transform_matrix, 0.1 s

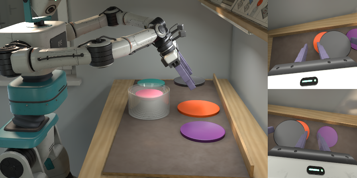R 681 22 166, 56 0 -83, 1 -100 1, 45. L 678 226 166, 57 2 -82, 2 -100 -1, 43. Base. Camera 597 -1339 603, -11 94 -32, 99 11 -2
right matrix: 0.826 0.005 0.564 0.681 0.007 -1.000 -0.001 0.022 0.564 0.005 -0.826 0.166; gripper: 0.045
left matrix: 0.825 0.017 0.565 0.678 0.009 -1.000 0.016 0.226 0.565 -0.008 -0.825 0.166; gripper: 0.043
base: 0.000 0.000 0.000

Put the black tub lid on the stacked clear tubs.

right matrix: 0.829 0.031 0.558 0.644 0.024 -1.000 0.020 0.017 0.559 -0.004 -0.829 0.178; gripper: 0.046
left matrix: 0.830 0.034 0.557 0.638 0.029 -0.999 0.017 0.215 0.557 0.002 -0.830 0.178; gripper: 0.044
